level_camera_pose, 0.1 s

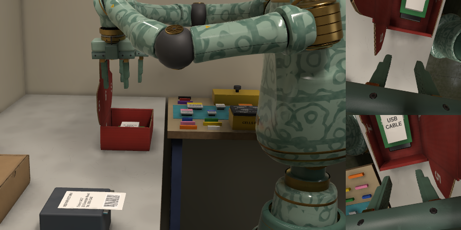R -127 288 1589, 0 100 -5, -100 0 0, 44. L -146 255 1322, 4 99 10, 100 -4 -5, 43. Base. Camera 1260, 1 25 97, 100 -2 0
R468572647500600495400500500044 L464564581504599510600496495043 B500500500

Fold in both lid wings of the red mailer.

R462566655502600493400502500044 L453564582503599510600497499043
